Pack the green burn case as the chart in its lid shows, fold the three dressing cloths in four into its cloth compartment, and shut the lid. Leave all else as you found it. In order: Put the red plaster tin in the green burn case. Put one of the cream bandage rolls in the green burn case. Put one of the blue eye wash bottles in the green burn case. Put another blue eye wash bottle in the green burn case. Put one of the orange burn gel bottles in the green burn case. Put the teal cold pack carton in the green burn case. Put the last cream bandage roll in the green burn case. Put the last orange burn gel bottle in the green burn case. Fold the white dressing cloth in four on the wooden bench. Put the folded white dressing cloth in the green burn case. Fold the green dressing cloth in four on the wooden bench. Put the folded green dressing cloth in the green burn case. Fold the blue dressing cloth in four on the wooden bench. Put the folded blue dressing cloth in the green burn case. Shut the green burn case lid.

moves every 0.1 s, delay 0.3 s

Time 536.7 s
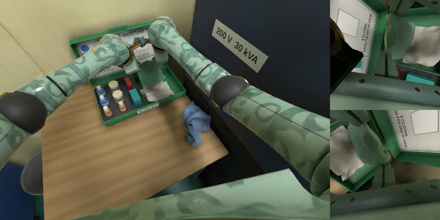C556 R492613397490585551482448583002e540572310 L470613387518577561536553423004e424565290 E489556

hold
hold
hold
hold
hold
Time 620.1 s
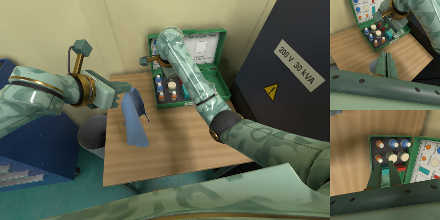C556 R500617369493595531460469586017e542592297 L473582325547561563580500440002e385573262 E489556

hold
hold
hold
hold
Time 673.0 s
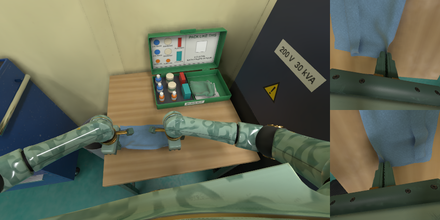C556 R509670315500600505490495599002e575598289 L447669310503600505500505400002e397589259 E489556

R500482505500502500500 L499483506500497500500
R500483506 L500483507
R499484507499501500500 L499483508499499500500
R498484508 L499484509
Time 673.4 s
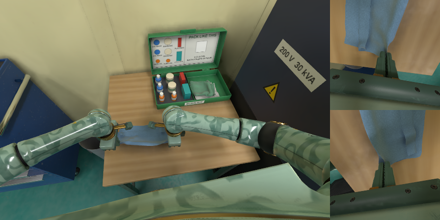C556 R508663316499600506493494600002e576597291 L446662312503600505505505400002e395586261 E489556

R498484509 L499485510
R499485510499500500500 L499485510499500500500
R499485510 L499484510
R499485510499500499500 L499485510
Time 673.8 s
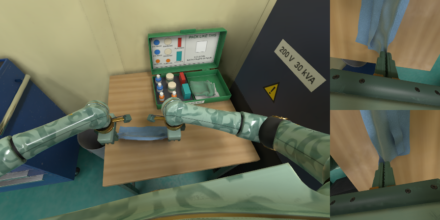C556 R508656319499600505494495600002e576594294 L446655316502600505506504400002e394583263 E489556

R499485511 L499486510499500500500
R499485511 L498486511
R498486512499500500500 L498486512
R498487512 L499486513
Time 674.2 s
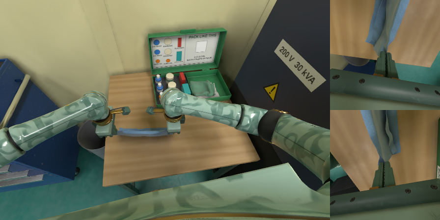C556 R507650324500600503494497600002e575591297 L445649320502600504506504400002e394580267 E489556

R498487513 L499486513499500499500
R499487512 L498486513
R499486512 L498487512
R499486512499500500500 L499487512
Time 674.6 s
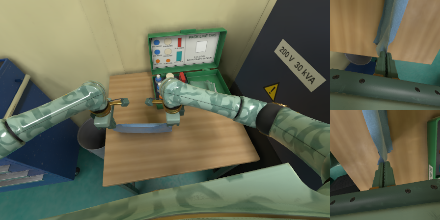C556 R506644329500600502494498600002e573588301 L445643326503600503506503400002e395577270 E489556

R498486512 L499486511499500500500
R498486511499500500500 L498485511
R498486511 L499486511499500500500
R499487509499500500500 L499487510
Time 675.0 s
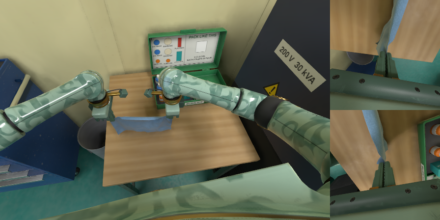C556 R506639334500600501494499600002e572585304 L444638331503600502506502400002e397574273 E489556

R500488507 L499489507
R500491506 L499491505
R500495504 L500494503499500500500
R500498501 L500497502
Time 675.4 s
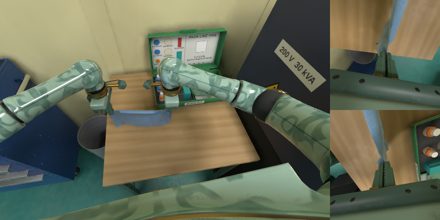C556 R505632339500600500494500600002e570581308 L443632335503600500506500400002e398570277 E489556

R500499500
hold
hold
hold
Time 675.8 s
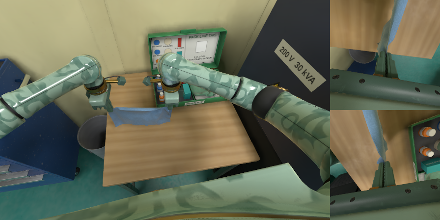C556 R505631340500600500494500600002e570580309 L443630337503600499506499400002e399569278 E489556

hold
hold
L501499499
hold
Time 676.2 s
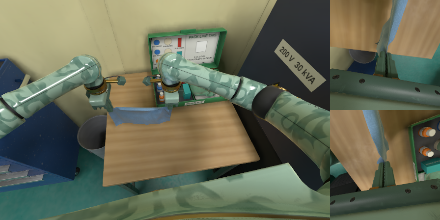C556 R505631340500600500494500600002e570580309 L443630337503600500506499400002e399569278 E489556

hold
hold
hold
hold
R501500501 L501500501
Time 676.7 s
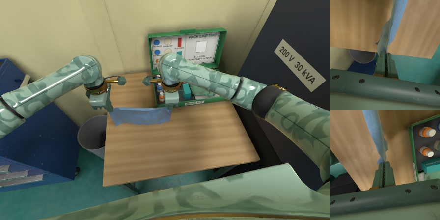C556 R505631340500600500494500600002e570580309 L443630336503600500506499400002e399569278 E489556

R501500503500499500500 L502501503501499500500
R502501507501499500500 L503502505502499500500
R503502509502499500500 L505503507502499500500
R505503512502499500500 L506503510502499500500
R505504513502499500500 L507504511503498501500
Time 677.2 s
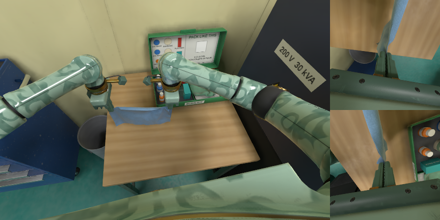C556 R505631341500600500493500600002e570580309 L444631337503600500507500400002e399569279 E489556

R505505513503499501500 L506506510503498501500
R503505510503498501500 L505507507503499500500
R503507507503499500500 L503508504
R501508504 L502509502502500500500
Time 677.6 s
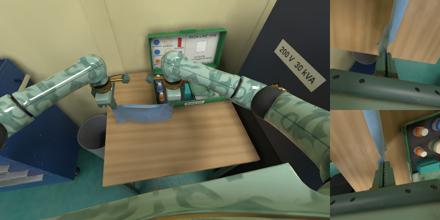C556 R507633346500600503492497600002e569580309 L446632342502600504509504400002e403570280 E489556

R501509501502500500500 L501509500503500500500
R500509499502500501500 L500508498
R501508496503500500500 L500507495502500501500
R501507494 L501506493502500501500
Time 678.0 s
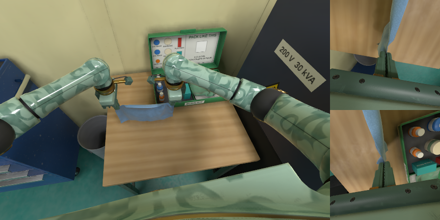C556 R508636349500600506491494599002e569581308 L448636343503600507510506401002e405572281 E489556

R501505492502500500500 L501504492502500500500
R501504491502500501500 L501503491502500500500
R501503490 L501503490502500500500
R501503489502500500500 L502503489502500500500
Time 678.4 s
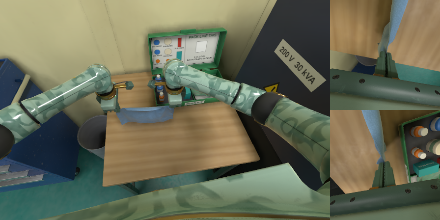C556 R508640348500600509491491599002e570583306 L448639342502600510510510401002e404574279 E489556

R502503489 L502503489
R502504489502500500500 L502503489502500500500
R502504489 L501505489
R501505488502500500500 L501506488502500500500
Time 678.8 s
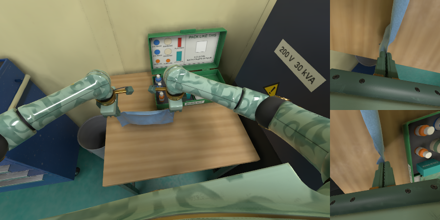C556 R509641344499599512491488599002e573585304 L448641337502599513510512401002e401576276 E489556

R501507488502500500500 L502507488502500500500
R502508488502500500500 L502507488
R502508487502500501500 L501508488501500501500
R502508487 L501507488502500501500
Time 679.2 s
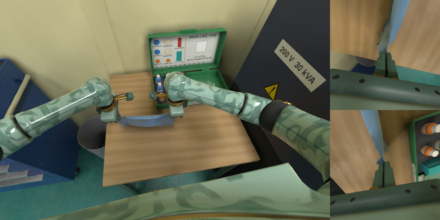C556 R510644338499599515491485598002e576587301 L449643332502599516510515402002e398578272 E489556

R501507488502500500500 L502507488502500500500
R501506490 L501506490
R501504493 L501504493501500500500
R501503496 L501503495
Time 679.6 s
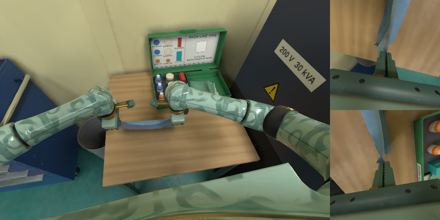C556 R510647334498598517491483598002e578589299 L450646328501598517510517402002e397580270 E489556

hold
R500500499501500500500
hold
hold
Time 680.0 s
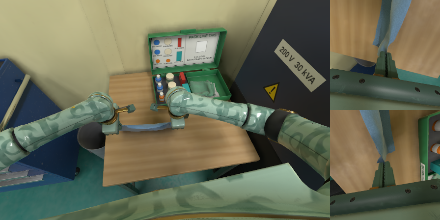C556 R511649331499598518491482598002e579590297 L450648325501598519510518402002e396581267 E489556

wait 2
R500500501499500500500 L500499502
R500500502 L500499504499501500500
R500499504498501500500 L499499508497501500500
R500498506497502500500 L499499511496502500500
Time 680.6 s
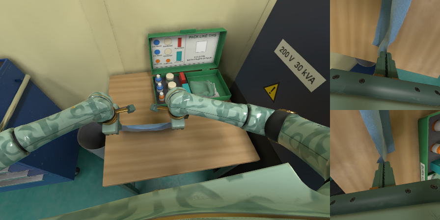C556 R511649331499598519491481598002e579590297 L450648325501598519510518402002e396581267 E489556

R499498509496503500500 L499498513495502499500
R499498510496503500500 L499498515494502499500
R499499510495502500500 L498499516493502500500
R499500509495502500500 L499501516494503500500
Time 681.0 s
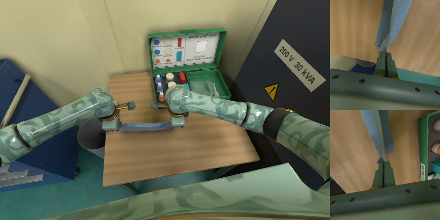C556 R511649333499599516492484598002e578590298 L450648328501599515508515401002e398580270 E489556

R499500510496502500500 L500502516494503500500
R499501510496502500500 L499504516495502500500
R499501509496502500500 L499504516495502500500
R499501509496502500500 L499505515495502500500
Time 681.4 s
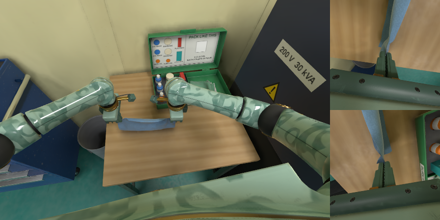C556 R510648338499600508496492600002e574588301 L449648336503600505504505400002e406578277 E489556

R499501509497502500500 L499505514495502500500
R500502508497502500500 L499504512496501500500
R499501505 L500502508498501500500
R499500503499501500500 L500501505499501500500
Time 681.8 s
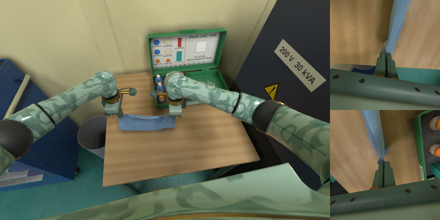C556 R510649341500600503499497600002e571587303 L449650342503600497501497400002e413577282 E489556

hold
hold
hold
R501500498 L500499498
